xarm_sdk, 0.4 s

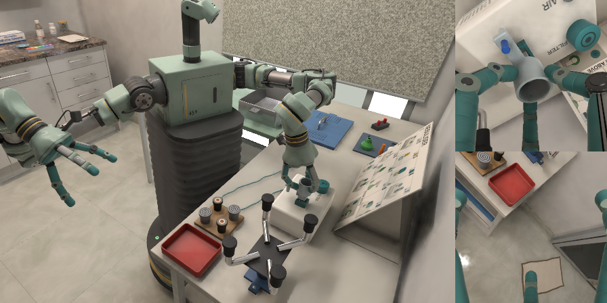R 366 -444 255, 59 52 -62, 69 -73 5, 142, tips 0 -82 147, 71 41 147, -71 41 147. L 575 77 162, 20 24 -95, -41 90 14, 35, tips 0 25 146, 21 -12 145, -23 -15 146. Base. Camera 977 -471 705, -68 46 -57, 54 84 4
right.set_servo_cartesian([366.4, -444.3, 255.1, 175.8, -51.7, 46.7])
right.set_gripper_position(850)
right.move_thumb(0.0, -81.8, 146.7)
right.move_index(70.7, 40.8, 146.7)
right.move_middle(-70.7, 40.8, 146.7)
left.set_servo_cartesian([574.9, 77.5, 162.5, 171.5, 16.0, -158.1])
left.set_gripper_position(210)
left.move_thumb(0.0, 25.0, 145.5)
left.move_index(20.7, -12.5, 145.1)
left.move_middle(-23.2, -14.9, 145.6)
base.move(0.0, 0.0, 0.0)

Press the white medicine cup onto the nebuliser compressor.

right.set_servo_cartesian([366.4, -444.1, 255.2, 175.8, -51.7, 46.8])
left.set_servo_cartesian([576.1, 78.1, 151.9, 171.6, 15.6, -157.9])
left.set_gripper_position(117)
left.move_thumb(0.0, -4.0, 129.6)
left.move_index(-13.3, 5.5, 122.1)
left.move_middle(11.8, 10.1, 119.6)
base.move(0.0, 0.1, 0.0)
